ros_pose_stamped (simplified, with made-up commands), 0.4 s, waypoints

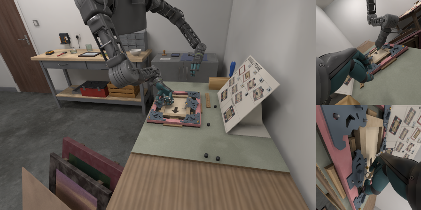R 278 -90 886, 19 -80 -57, 90 37 -22, 17, tips 17 24 107, 17 69 108, 6 43 74, -10 40 66. L 347 261 957, 5 -40 -92, -12 91 -40, 18, tips 15 -30 125, 23 -63 125, 7 -63 125, -10 -40 66. Base. Camera 646 -840 1392, -41 75 -52, 89 45 -5
right_pose: {position: {x: 0.2777, y: -0.0898, z: 0.8859}, orientation: {x: 0.451, y: 0.762, z: -0.335, w: 0.323}}
right_gripper: {position: 0.0169}
right_thumb: {thumb_x: 0.0172, thumb_y: 0.0243, thumb_z: 0.1068}
right_index: {index_x: 0.0171, index_y: 0.0692, index_z: 0.1078}
right_middle: {middle_x: 0.0062, middle_y: 0.0432, middle_z: 0.0741}
right_ring: {ring_x: -0.0098, ring_y: 0.0399, ring_z: 0.0660}
left_pose: {position: {x: 0.3469, y: 0.2612, z: 0.9569}, orientation: {x: -0.062, y: 0.977, z: -0.205, w: 0.012}}
left_gripper: {position: 0.0175}
left_thumb: {thumb_x: 0.0150, thumb_y: -0.0305, thumb_z: 0.1248}
left_index: {index_x: 0.0235, index_y: -0.0629, index_z: 0.1254}
left_middle: {middle_x: 0.0066, middle_y: -0.0630, middle_z: 0.1253}
left_ring: {ring_x: -0.0099, ring_y: -0.0397, ring_z: 0.0662}
base: {forward: 0.0000, left: 0.0000, turn_left: 0.000}

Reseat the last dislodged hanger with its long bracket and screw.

right_pose: {position: {x: 0.2768, y: -0.0882, z: 0.8929}, orientation: {x: 0.451, y: 0.762, z: -0.335, w: 0.323}}
right_gripper: {position: 0.0173}
right_thumb: {thumb_x: 0.0171, thumb_y: 0.0247, thumb_z: 0.1072}
right_index: {index_x: 0.0170, index_y: 0.0692, index_z: 0.1077}
right_middle: {middle_x: 0.0062, middle_y: 0.0432, middle_z: 0.0742}
right_ring: {ring_x: -0.0099, ring_y: 0.0403, ring_z: 0.0652}
left_pose: {position: {x: 0.3467, y: 0.2611, z: 0.9566}, orientation: {x: -0.062, y: 0.977, z: -0.205, w: 0.012}}
left_gripper: {position: 0.0174}
left_thumb: {thumb_x: 0.0151, thumb_y: -0.0311, thumb_z: 0.1243}
left_index: {index_x: 0.0235, index_y: -0.0630, index_z: 0.1254}
left_middle: {middle_x: 0.0066, middle_y: -0.0631, middle_z: 0.1253}
left_ring: {ring_x: -0.0099, ring_y: -0.0398, ring_z: 0.0657}
base: {forward: 0.0000, left: 0.0002, turn_left: 0.000}
